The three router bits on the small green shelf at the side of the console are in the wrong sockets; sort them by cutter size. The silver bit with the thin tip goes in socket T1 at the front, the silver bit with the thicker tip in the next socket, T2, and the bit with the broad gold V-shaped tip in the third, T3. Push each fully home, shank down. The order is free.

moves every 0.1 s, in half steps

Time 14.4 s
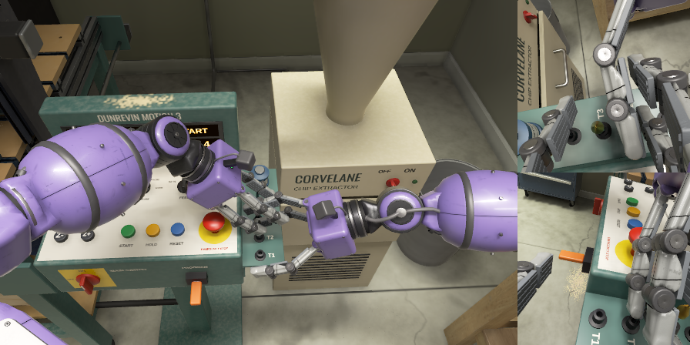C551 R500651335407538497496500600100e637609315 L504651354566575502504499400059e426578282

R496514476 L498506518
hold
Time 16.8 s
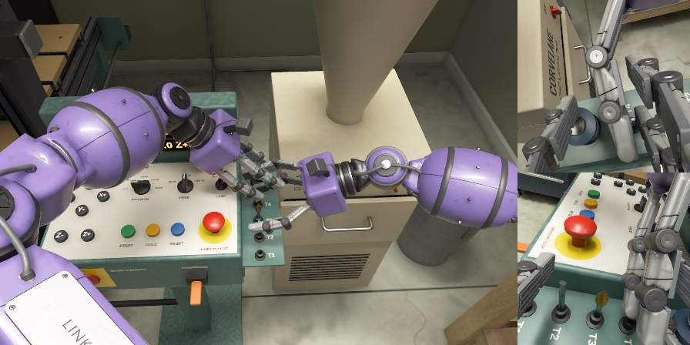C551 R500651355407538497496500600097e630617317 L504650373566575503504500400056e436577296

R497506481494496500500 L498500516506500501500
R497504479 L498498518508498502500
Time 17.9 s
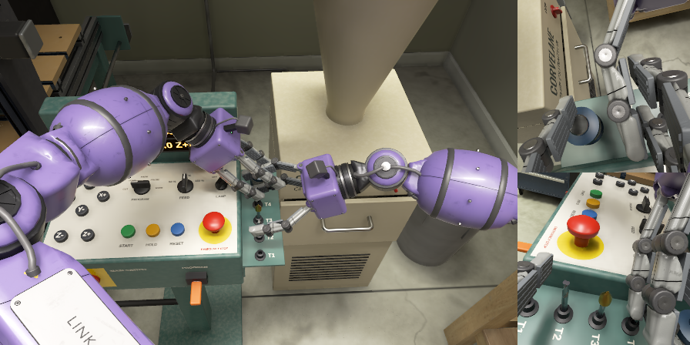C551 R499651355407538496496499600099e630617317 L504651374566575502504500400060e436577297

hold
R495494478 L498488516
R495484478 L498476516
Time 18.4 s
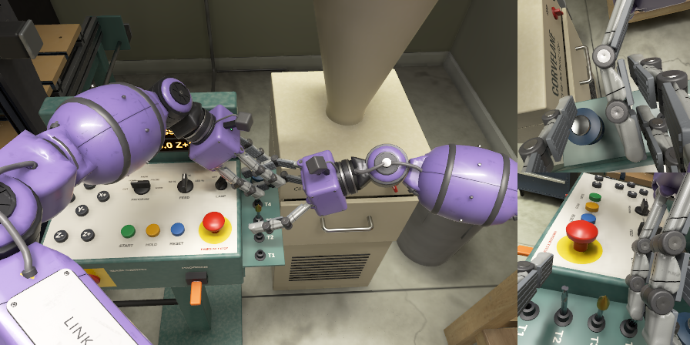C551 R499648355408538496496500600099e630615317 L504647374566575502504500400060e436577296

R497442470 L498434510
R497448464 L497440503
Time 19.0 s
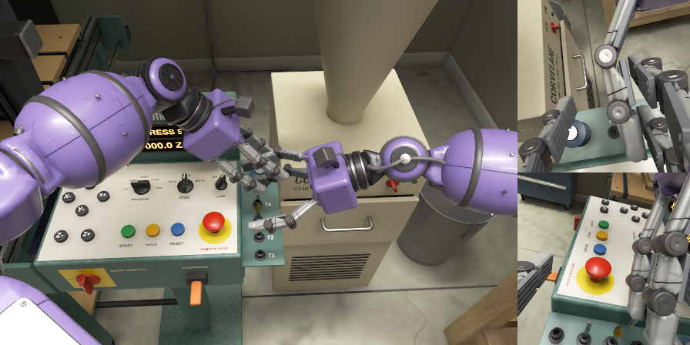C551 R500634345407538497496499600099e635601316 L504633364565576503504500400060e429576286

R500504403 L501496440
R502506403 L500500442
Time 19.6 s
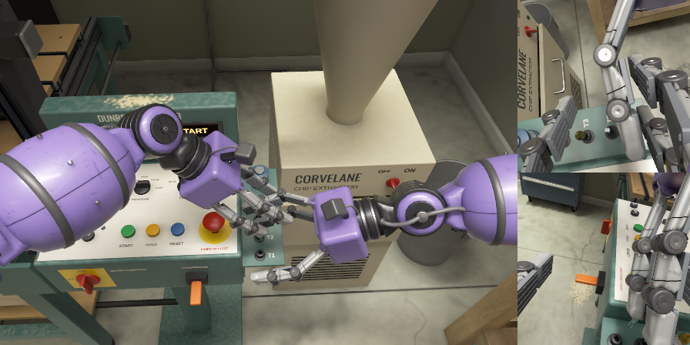C551 R501638326407537496496499600099e638593315 L505638345566575503504500400060e421580272

R497546470 L498540510
R498540477 L498532516
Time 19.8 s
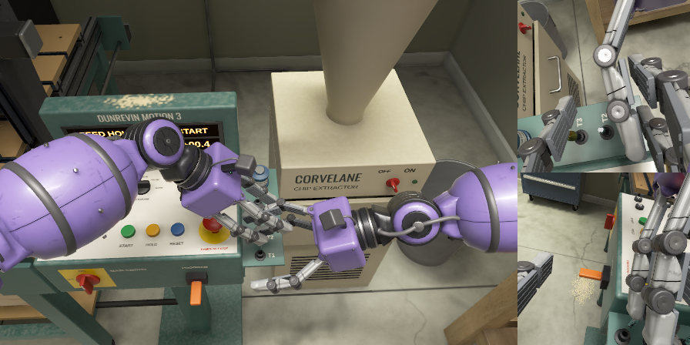C551 R501643325407537496496500600099e638596315 L505643344566575502504500400060e421580272

R498528477 L498520516
R498516477 L496508516
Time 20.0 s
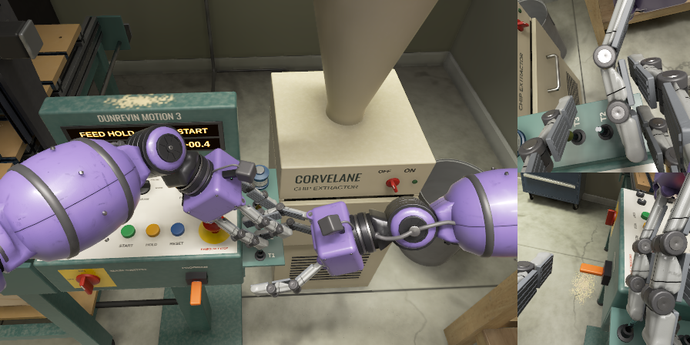C551 R501646325407537496495500600099e638599315 L505645344566575502504500400060e421580273

R498510477
R499506479 L498498518
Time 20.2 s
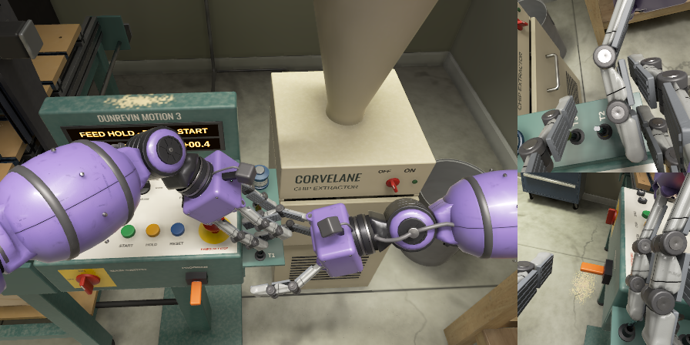C551 R501647325407537496495500600099e638599315 L505646344566575502504500400060e421580272

hold
hold
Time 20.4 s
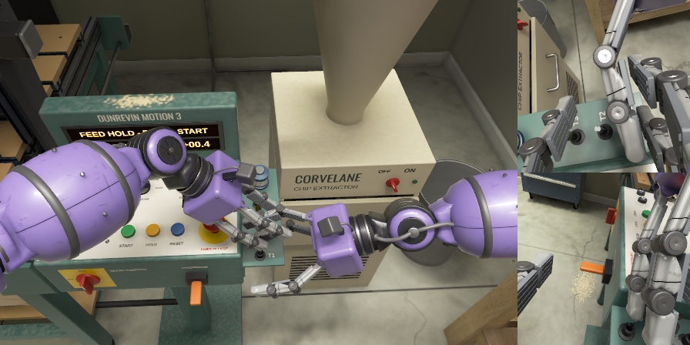C551 R501647325407537496495500600099e638599315 L505646344566575502504500400060e421580273

hold
R500506477 L498498516
R500512477 L498504516
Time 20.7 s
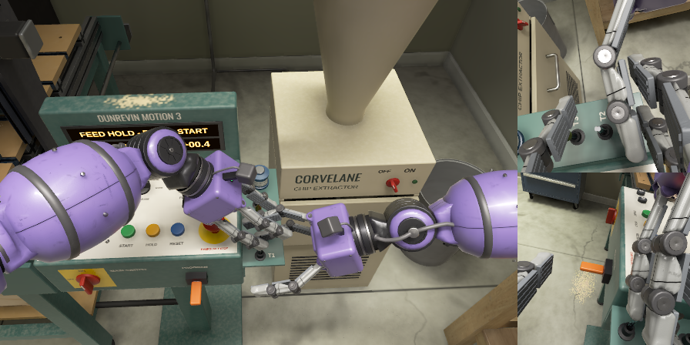C551 R501647325407537496495500600099e638599315 L505647344566575503504500400060e421580273

R498516477 L498508518
R497520479 L496512517
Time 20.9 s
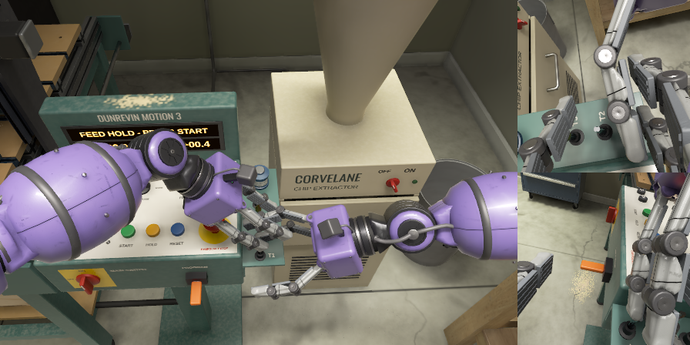C551 R501648325407537496495499600099e638600315 L505648344566575502504500400060e421580273

R497520479 L496512517
R498520477 L498512518
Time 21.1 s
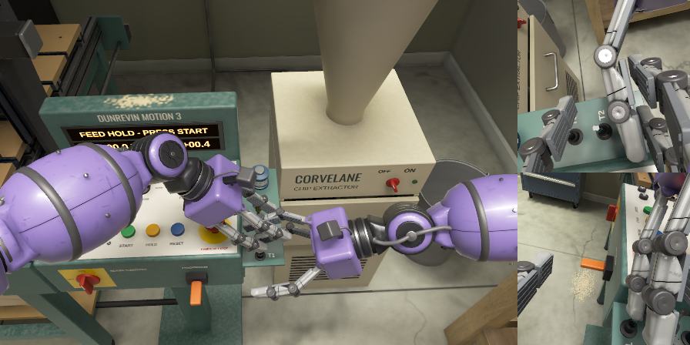C551 R501649325407537496495499600099e638601315 L505649344566575502504500400060e421580273

R500522477 L498514518
R499522479 L498514518
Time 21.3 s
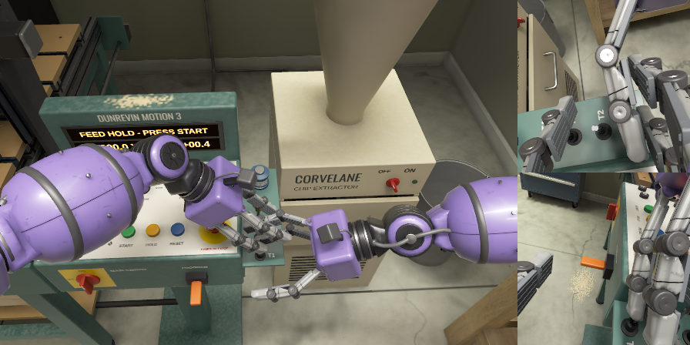C551 R501651325407537496495499600099e638602315 L505650344566576502504500400060e422580274

R497516479 L498508518
hold
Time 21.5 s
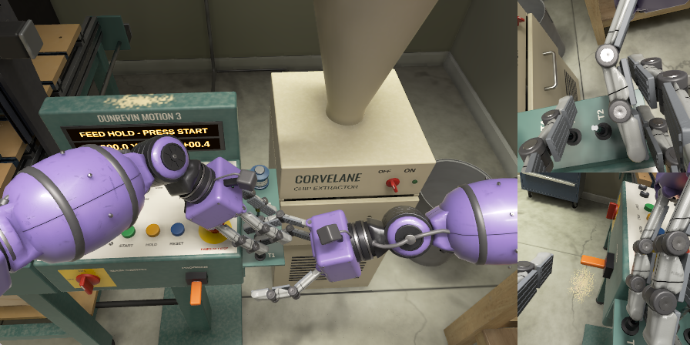C551 R501651325407537496496498600099e638603315 L505651344566576502504499400060e422580274

hold
R499508487490498498500 L498504510508500500500
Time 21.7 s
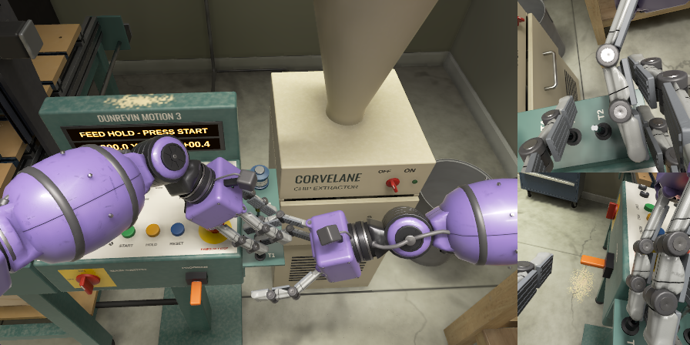C551 R501651325407537497496498600099e637603315 L505651344565576502504499400060e422580274

R501502496492500498500 L498502501504500499500
R501500504494500499500 L498500493
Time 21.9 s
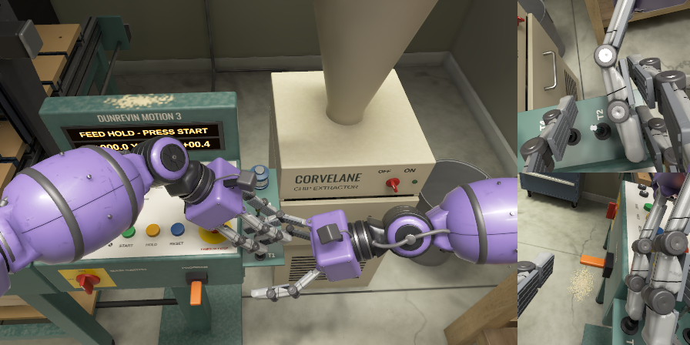C551 R501651325407537497496499600097e638602315 L505651344566575502504499400058e421580274

R501496511496500499500 L499496487502500500500
R499484510500500500510 L501484488
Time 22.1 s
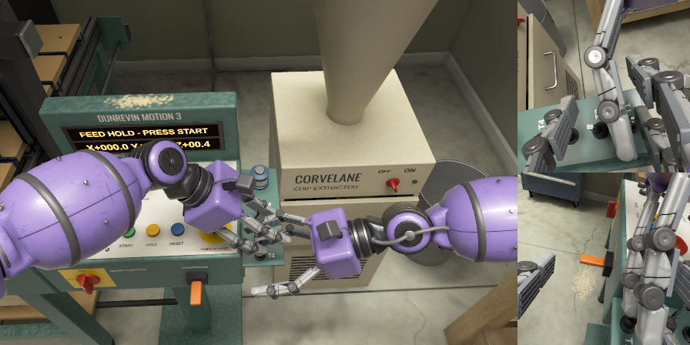C551 R501651326407538496496501600096e638603315 L505651342566575503504500400056e421581272

R500470506 L499472496
R506458501 L494460499
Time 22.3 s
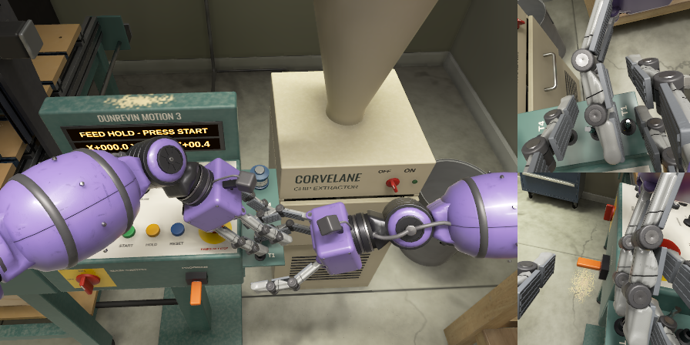C551 R501649327407537496496500600096e638601315 L505648342566575503504500400056e420581271

R515450500500500500532 L486450499500500500540
R532446502 L467444500500502500540
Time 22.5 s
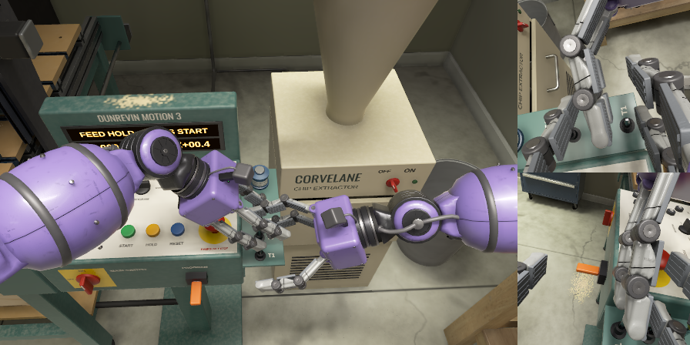C551 R502642327407538496496500600116e640597314 L503642342566575503504500400056e419582269

R549444502 L451444498498502500540e491500471
R559448503 L443450498500500500540
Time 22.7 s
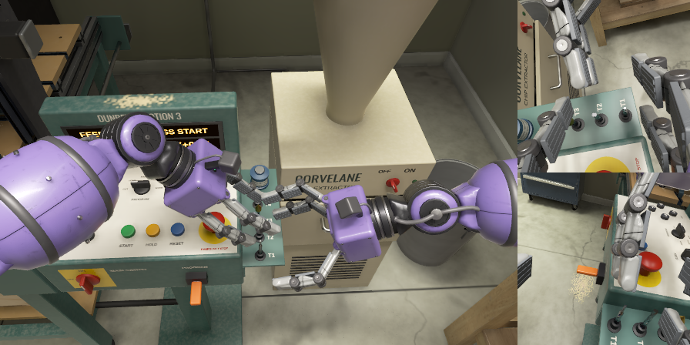C551 R508636327407538496496500600128e645595311 L498636341566575503504500400075e418582266

R559456503 L443458498500500500540
R545468501 L455468499500500500534
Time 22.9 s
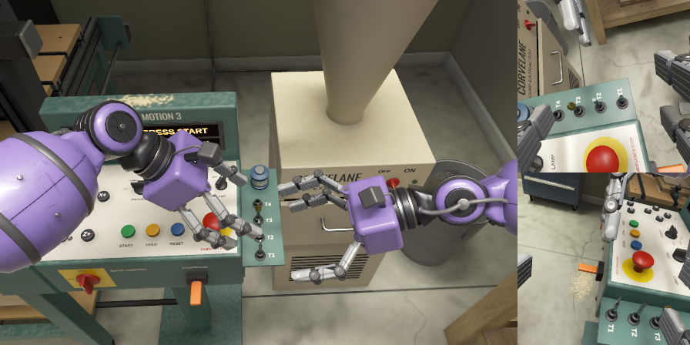C551 R514631327407538496496500600128e652594307 L492631341566575503504500400113e417583262

R529480501e525496482 L469480499
R514492501 L484492500
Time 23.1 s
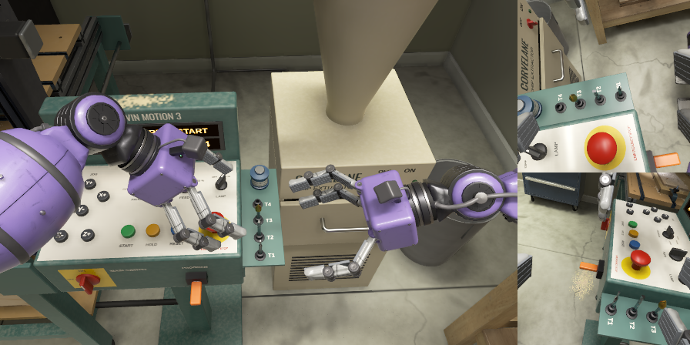C551 R518629327407538496496500600128e655593305 L488629341566575503504500400128e417583261

hold
hold
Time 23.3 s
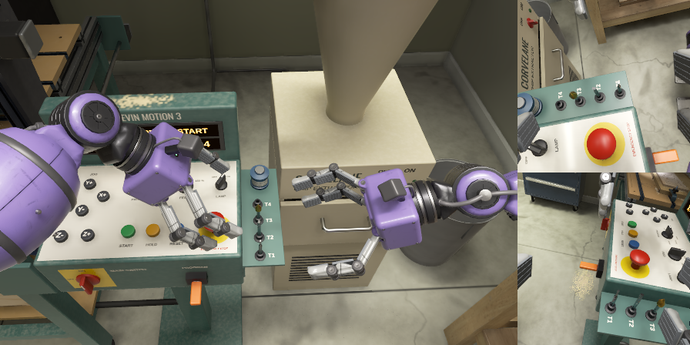C551 R518629327407538496496500600128e655593305 L487628341566575503504500400128e417584261

hold
R500500500 L500500500
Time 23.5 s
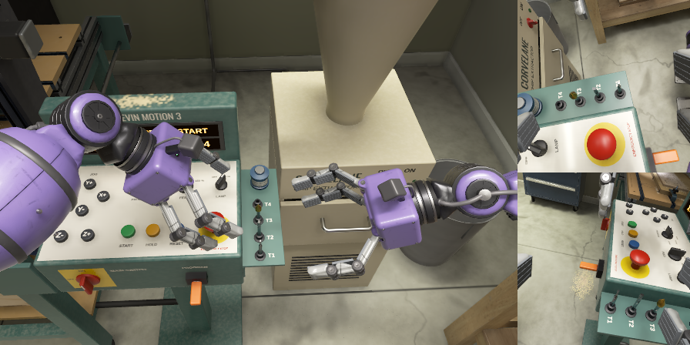C551 R518629327407537496496500600128e655593305 L487628341566576503504500400128e417583261

hold
hold
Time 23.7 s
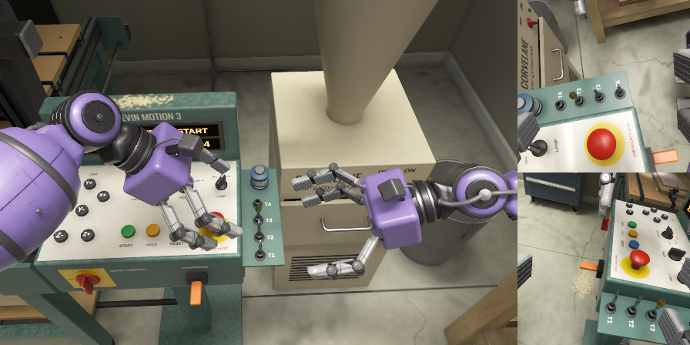C551 R518628327407537496496500600128e655593305 L487628341565576503504500400128e417583261

hold
hold
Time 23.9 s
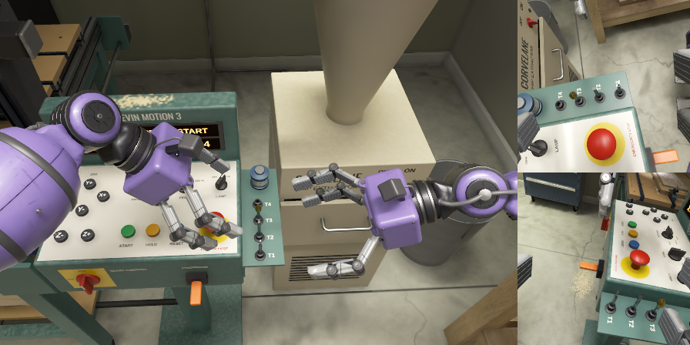C551 R518628327407537496496500600128e655593305 L487628341565576503504500400128e417583261

hold
hold
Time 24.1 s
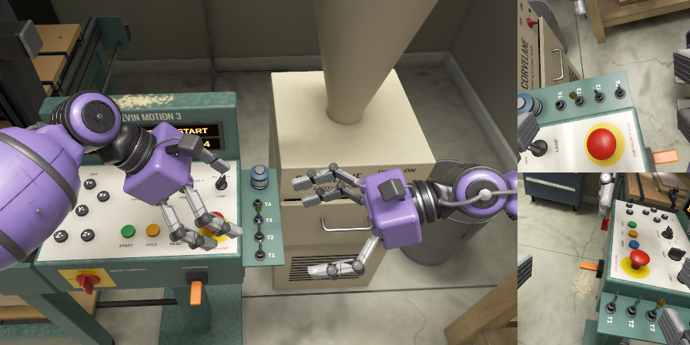C551 R518628327407537496496500600128e655593305 L487628341565576503504500400128e417583261

done
